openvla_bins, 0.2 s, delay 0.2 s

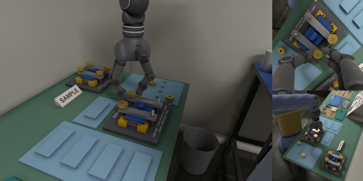R -15 1 575, -4 87 49, -95 11 -28, 28, tips 0 -27 176, 15 23 178, -15 24 177. Camera 1157, 4 -87 -50

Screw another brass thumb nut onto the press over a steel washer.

127 128 129 131 64 91 47 128 128 128 128 128 128 128 128 128
